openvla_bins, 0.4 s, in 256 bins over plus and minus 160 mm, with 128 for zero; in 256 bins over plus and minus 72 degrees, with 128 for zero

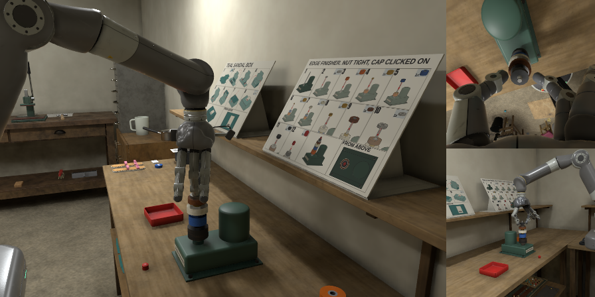R -70 97 934, 1 97 23, -4 23 -97, 47, tips 0 -36 176, 30 122 159, 0 34 178, -30 124 157. Camera 543, 0 -97 -23

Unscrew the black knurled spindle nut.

128 128 128 129 196 144 41 128 136 128 128 128 128 128 120 128 128 128 128
